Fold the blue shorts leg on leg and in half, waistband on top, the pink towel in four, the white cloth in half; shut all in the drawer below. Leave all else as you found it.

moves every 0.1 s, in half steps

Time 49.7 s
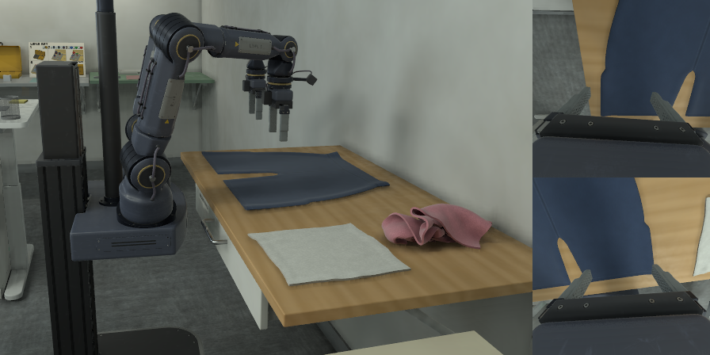C516 R513575617500600500520500402110e452509567 L498580725500600500520500402110e421511716

R498498499 L498498499
R496498489
R492500476501498498500
R487500455501496498500
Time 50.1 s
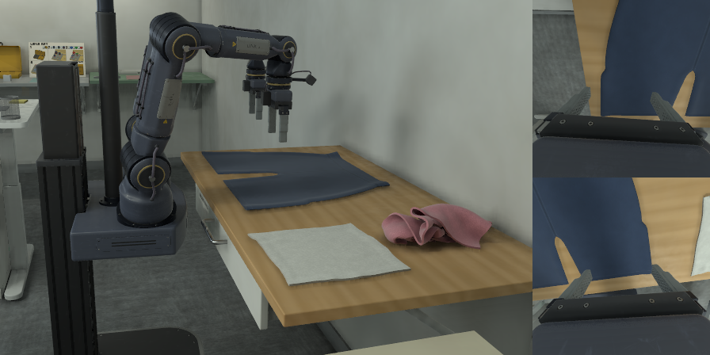C516 R512575613500600500521500402110e451509566 L498580725500600500520500402110e421511716

R481500439501494498500
R476500423502492496500
R471500414500492496500
R466500407500492496500
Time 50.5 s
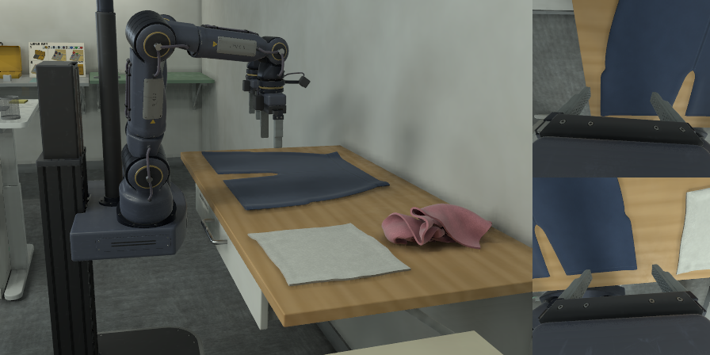C516 R507575596503600501527500404110e438509560 L498580725500600500520500402110e421511716

R463502408501492498500
R461502409501492498500
R459504412500490496500
R457504416500490496500
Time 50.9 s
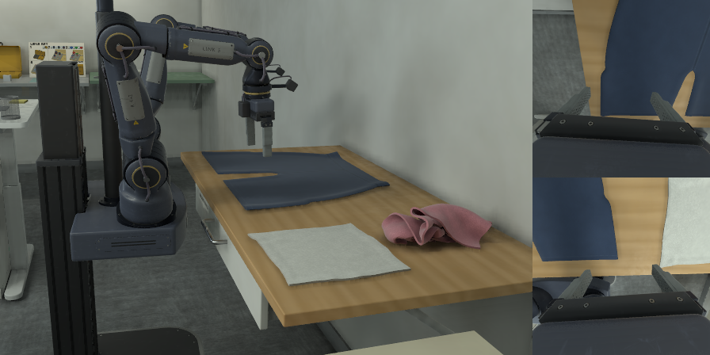C516 R499576577506600502534500406110e422510556 L498580725500600500520500402110e421511716

R455504420500492496500
R453504423501492498500
R449504423501492498500
R448506425500490496500
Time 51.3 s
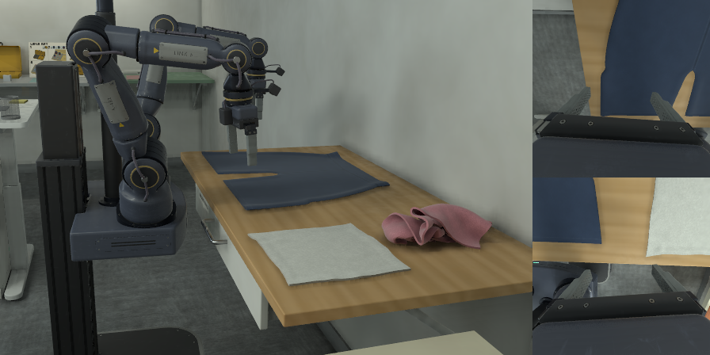C516 R489577560508600504540501408110e408512555 L498580725500600500520500402110e421511716

R446508428500490496500
R444510429502490496500
R443514431502488496500
R439518434502488496500
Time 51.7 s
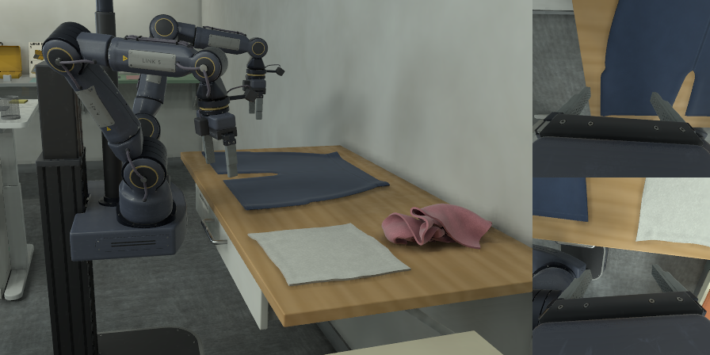C516 R477580545511599507548501412110e395516556 L498580725500600500520500402110e421511716

R435522434501488498500
R431524437499488497500
R430526438500488496500
R432526444502490496500
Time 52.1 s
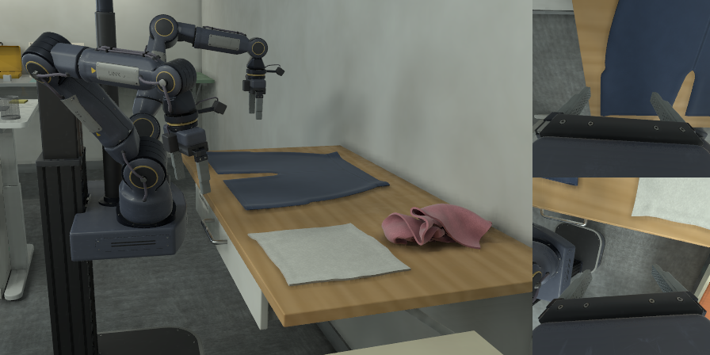C516 R462586531513599509555500417110e384522557 L498580725500600500520500402110e421511716

R439524452501490498500
R450518462501492498500e469526496
R462514472501494498500
R477508484
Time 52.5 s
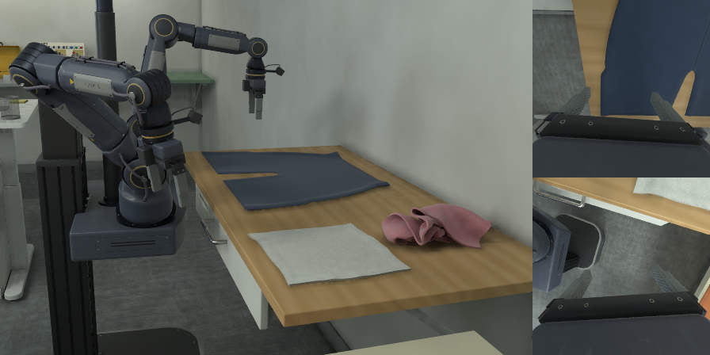C516 R453590524514598511560500420110e377527556 L498580725500600500520500402110e421511716

hold
hold
hold
hold
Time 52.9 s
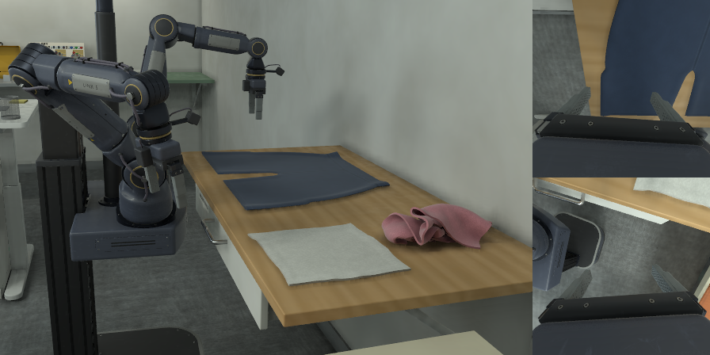C516 R452590523514598511560500420110e377528556 L498580725500600500520500402110e421511716

R505496503500496500460 L509500491501500498460
R513492506501492498460 L521500479501500494460
R523490512501486498460 L538500465503500490460
R530488517502482496500 L548500457502500487500
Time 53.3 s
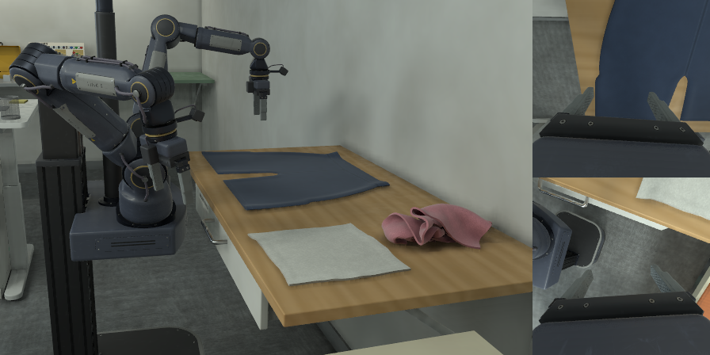C516 R456588525514598512566500425099e378528555 L504580720505600501520500402092e423511715

R537486525504478497460 L563500446504500484460
R539486529504476497463 L568502440504500482471
R540488531504474496500 L572502437503500481500
R539490533504474496500 L571502439503500481500
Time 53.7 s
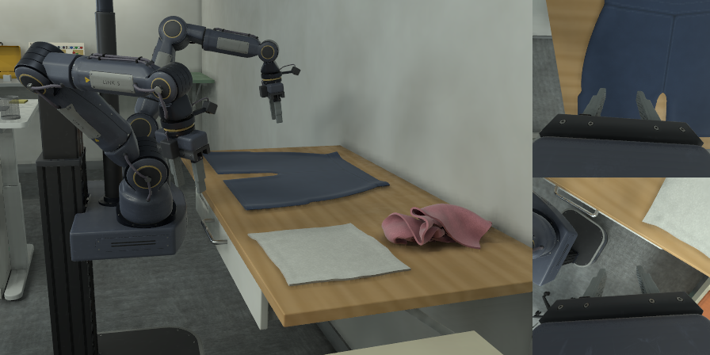C516 R464586531514597518578500438055e383527550 L518581707517598504521500402055e430512713

R538492535504474496500 L571504439504500479500
R539494538504474496500 L571504439504500479500
R538496541506476496500 L571504439503502481500
R537498543508476497500 L571506439504502482500
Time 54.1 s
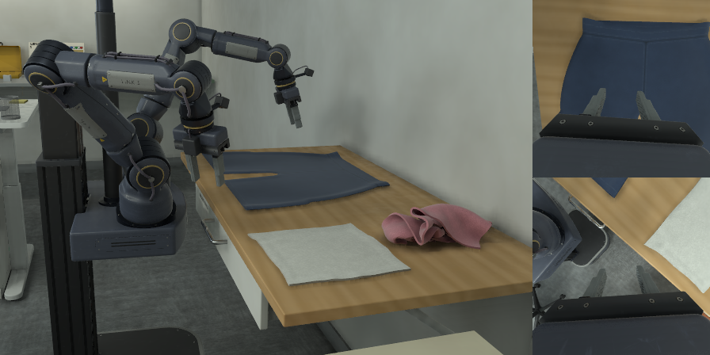C516 R473585540512596524589500454055e389525545 L534582694531595506520500402055e440513708

R537502547511476496500 L572508437504502482500
R538504553513476497500 L572512436505502485500
R539508560513476497500 L575516435505500485500
R538510562513478497500 L577520436504500484500
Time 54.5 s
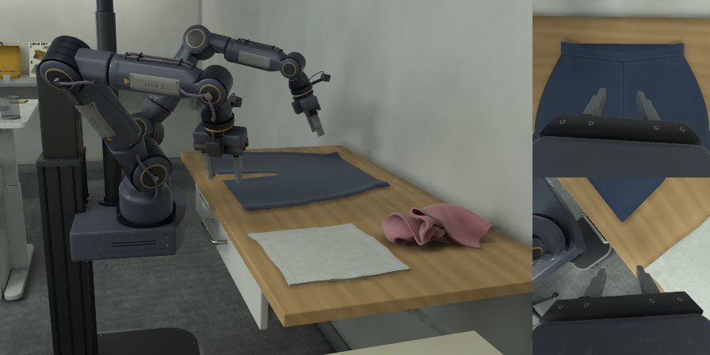C516 R482587551508594534596502471055e398523541 L551585679541591510520502402055e452518699

R535512564513478497500 L577522436504502484500
R536514567513476497500 L575524435505502485500
R535518569513476496500 L575526435506502483500
R531518567513476496500 L572526440504502482500
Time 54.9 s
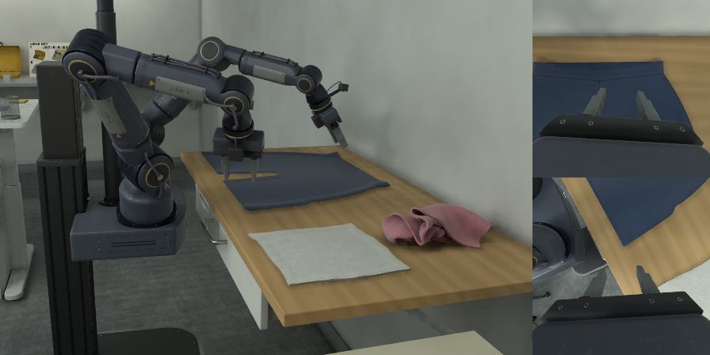C516 R490590565503590544599502488055e410519541 L568591665551585513519504402055e464526687

R525520566513476497500 L568526445504502484500
R522522563513476497500e566476524 L563528449504502484500
R518522558514476498500 L558528455504502484500
R512524553514476498500 L554526460504502484500
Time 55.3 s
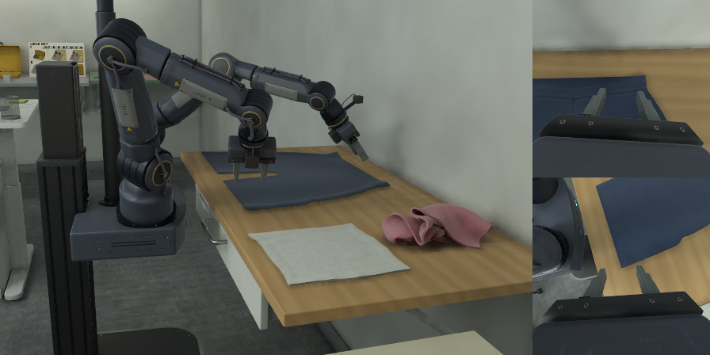C516 R495596578494585553600502507055e425513547 L582598654560579514518504402055e474536676

R506524546512480495500 L545526469504500487500
R502524541512482495500 L538526472503500490500
R498530535512484495500 L533528474
R498534530512486495500 L529528483
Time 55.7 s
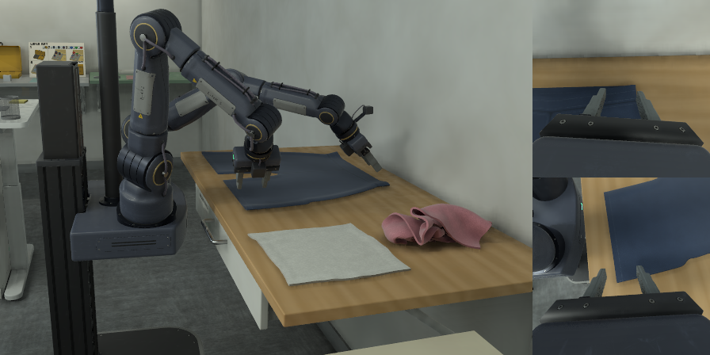C516 R496602587490580559598497520055e440507567 L590604648564575516518505402055e480547669

R496536525512488495500 L521526484
R496532522509490496500 L517522488
R496526518506492496500 L513518493
R496516512505494498500 L505512498
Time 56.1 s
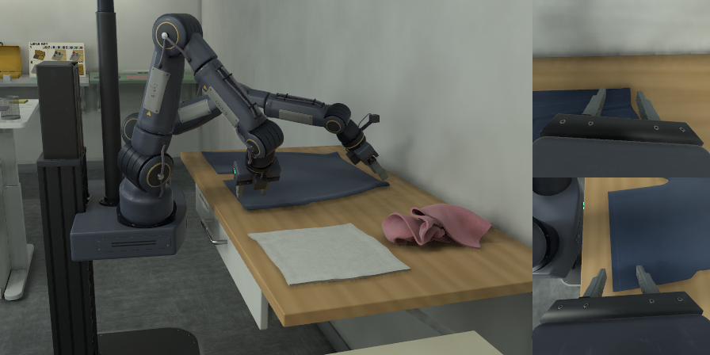C516 R495609591488577563596493527055e451507575 L594609646564575516518505402055e483557665

R496506507 L500504500
hold
hold
hold
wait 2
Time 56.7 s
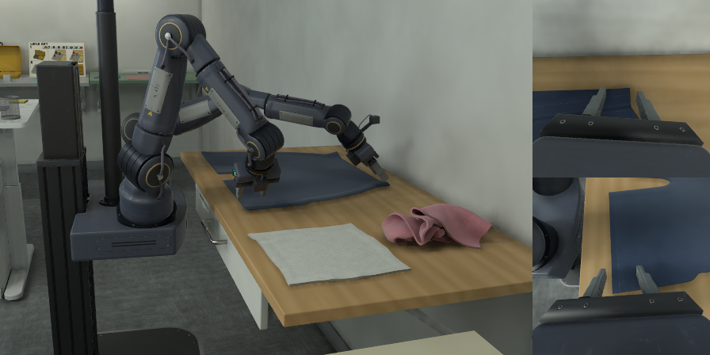C516 R495609591487576564596493528055e453508575 L594609645565575516518505402055e484558665

R496496503 L496496503
hold
hold
L496498503
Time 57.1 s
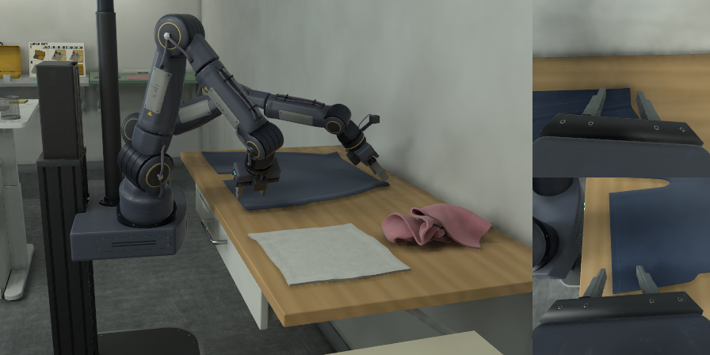C516 R495609591487576564596493528055e452508575 L594609646565575516518505402055e484557665

hold
R497500501 L496500503
R497508501 L497506501
R497514501 L497514501
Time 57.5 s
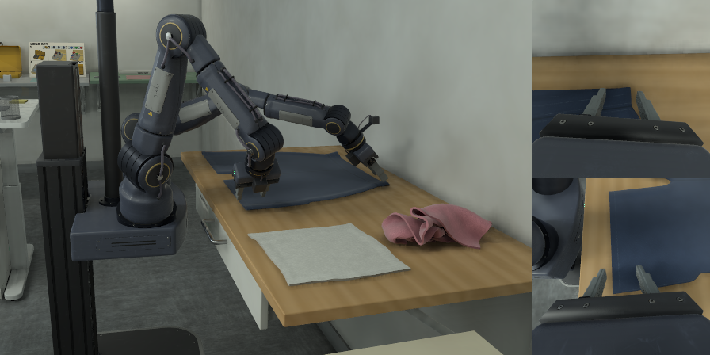C516 R495610591487576564596493528055e453508575 L594610646565575516518505402055e484557665

R497518501 L497518501
R497518501e525508517 L496518503
R497518501 L496518503
R498516504 L499516502
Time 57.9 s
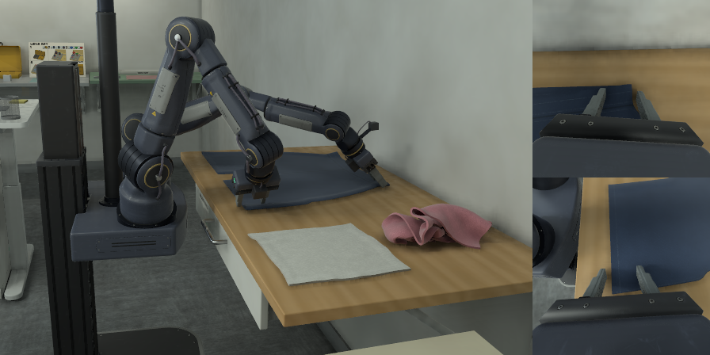C516 R495615591487576564596493528055e458510578 L594615646565575516518505402055e484558665

R497510501 L497508501
R497502501 L497502501
hold
hold
R501502503498500499497 L496502503500500500497
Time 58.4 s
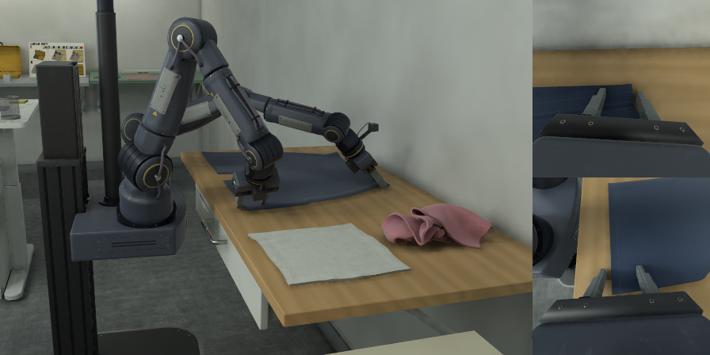C516 R495615591487576564596493528054e459510578 L594615646565575516518505402055e484559665

R503502504 L496502507
R505502503 L496502509
R507500504 L496502509500500500497
R509500504 L496502509
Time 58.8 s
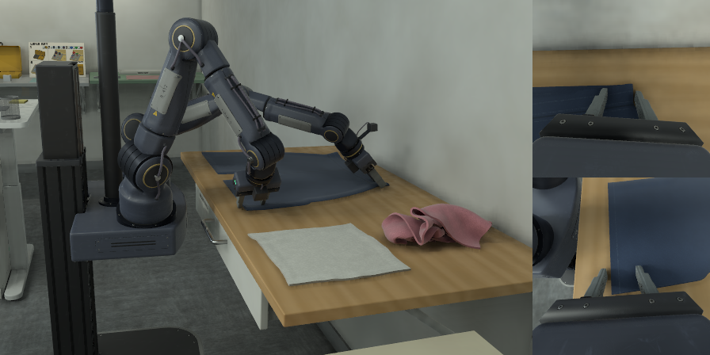C516 R496615591487576563596494528052e460510579 L594615647565574516518505402049e484557666

R509500504499500497497 L496502507499500502497
R507500504 L496502509
R506500505501500498497 L496502509500500500497
R506500505 L495502511
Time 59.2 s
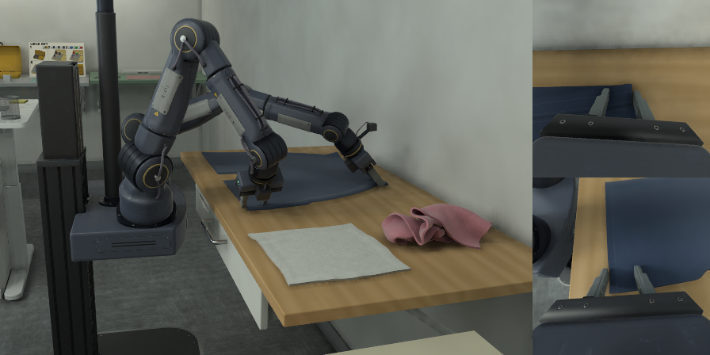C516 R497615592487576563596494528046e461511580 L593615648565574516518505402043e483556666

R504500504501500498497 L496502509499500502497
R504500504 L497502510
R504500504499500497497 L496502509500500500497
R504500504 L496502509
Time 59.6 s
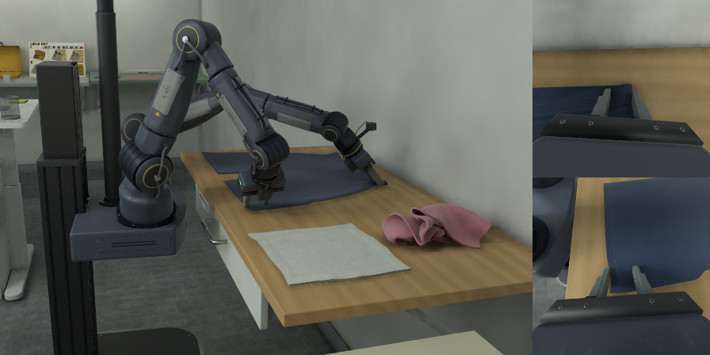C516 R498615592487576563596493528041e462511580 L593615649565574515518505402037e483555667

R504500504501502498497 L496502509500500500497
hold
R501500503500500500497 L496502504499498502497
L496502503
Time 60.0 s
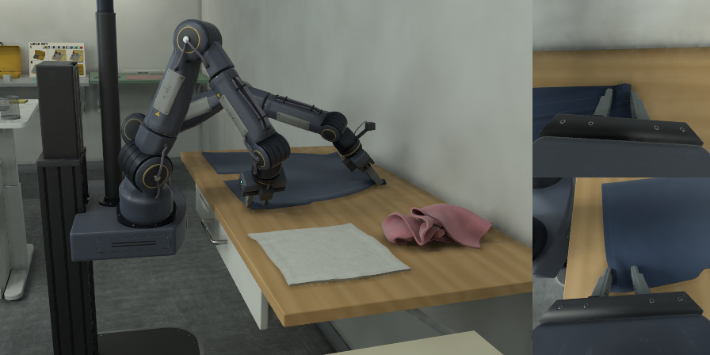C516 R499615593487576564596493528035e462511580 L593615650565574516518505402031e483554668

R499500502498500499497 L497502501500500500497
hold
R497500501501500498497 L497502501499500502497
hold
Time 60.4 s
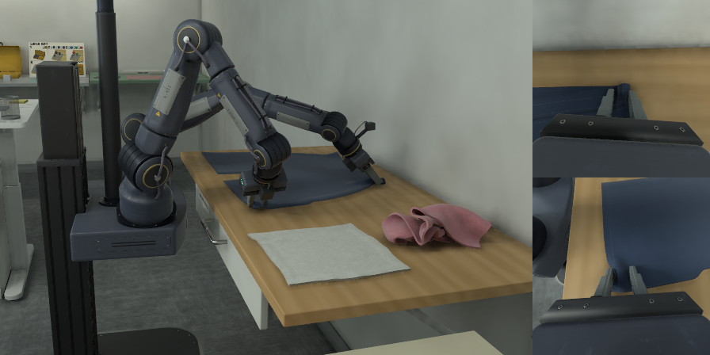C516 R500615593487576563596493528030e462511580 L593615650565574516518505402026e483554668

R496500503500500500497 L497502501500500500497
hold
R497500501500500500497 L497502501500500500497
hold
